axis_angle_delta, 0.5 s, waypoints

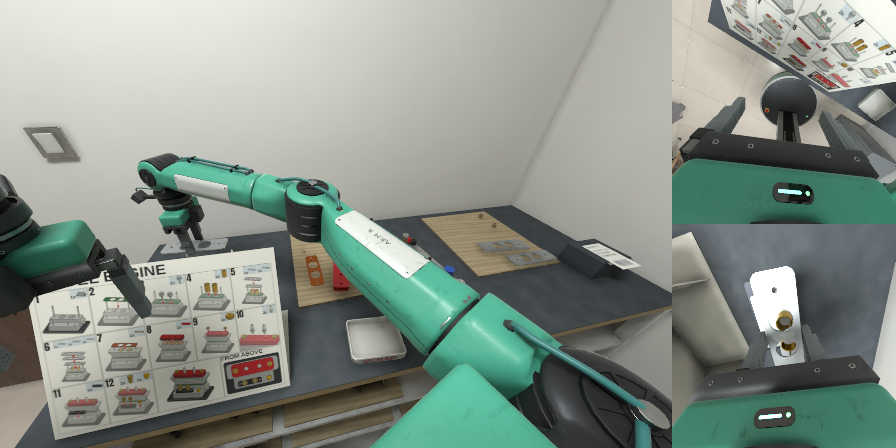R 759 26 167, 0 1 -100, 92 -40 0, 49. L 411 125 317, 0 0 -100, 0 -100 0, 110. Base. Head -32 33. Camera 132 -45 558, 71 -45 -55, -53 -85 0

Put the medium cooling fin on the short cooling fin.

right position: 0.1 -0.1 -0.6; rotation: 0.45 -0.70 -0.55 0.2; gripper: 3.9
left position: 0.0 -0.2 0.0; rotation: 0.98 0.10 -0.15 0.1
base: 0.0 0.0 0.0
head: -0.2 0.2
